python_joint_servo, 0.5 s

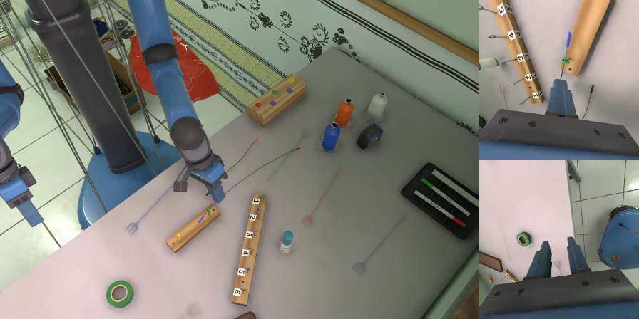R joints 3 -4 130 0 -107 -108, 441 -235 172, 32 -2 -95, -91 -27 -31, 30. L joints -9 6 98 -11 -86 120, 545 183 67, 34 13 -93, -87 -34 -36, 0. Torso joints 725. Base. Camera 1007 18 995, -49 24 -84, 47 89 -1
right.servo_j([0.055, -0.072, 2.276, 0.002, -1.874, -1.892])
right.gripper.move(0.030)
left.servo_j([-0.157, 0.112, 1.708, -0.184, -1.494, 2.087])
left.gripper.move(0.000)
torso.move(0.725)
base.move(0.000, 0.000, 0.000)

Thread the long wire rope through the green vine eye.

left.servo_j([-0.213, 0.150, 1.654, -0.200, -1.489, 2.142])
